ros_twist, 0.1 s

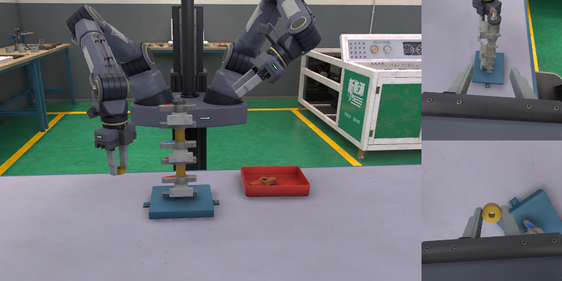R 604 -196 136, 0 0 -100, -84 54 0, 31. L 566 133 343, 1 -77 -64, -100 -2 0, 62. Base. Camera 1557 -2 548, -94 6 -33, 6 100 0

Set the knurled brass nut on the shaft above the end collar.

right_twist: {linear: {x: -0.013, y: 0.040, z: 0.132}, angular: {x: 0.00, y: 0.00, z: 0.77}}
right_gripper: {position: 0.000}
left_twist: {linear: {x: 0.000, y: 0.000, z: 0.000}, angular: {x: 0.00, y: 0.00, z: 0.00}}
left_gripper: {position: 0.062}
cmd_vel: {linear: {x: 0.000, y: 0.000}, angular: {z: 0.00}}
